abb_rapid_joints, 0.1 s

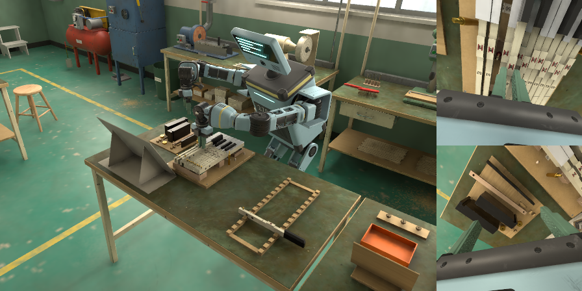R joints 126 54 -84 104 -81 102 -108, 490 -288 223, 0 0 -100, 35 94 0, 110. L joints 114 2 -88 69 88 -91 83, 545 -36 112, 0 0 -100, -28 96 0, 12. Torso joints 411. Base. Camera 1375 1306 1032, -49 -71 -50, -83 56 1
T_ROB_R: MoveAbsJ [125.7,54.1,-83.9,104.0,-81.0,101.7,-108.3], vmax, fine, tool0;
T_ROB_R: g_MoveTo 110.0;
T_ROB_L: MoveAbsJ [114.5,2.2,-87.8,69.0,87.6,-91.1,82.8], vmax, fine, tool0;
T_ROB_L: g_MoveTo 11.6;
Set_torso [410.8];
Set_base [0.0,0.0,0.0];

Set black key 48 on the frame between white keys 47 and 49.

T_ROB_L: MoveAbsJ [114.2,2.2,-89.6,69.0,88.0,-89.3,82.8], vmax, fine, tool0;
T_ROB_L: g_MoveTo 0.0;
Set_base [0.2,0.1,0.0];
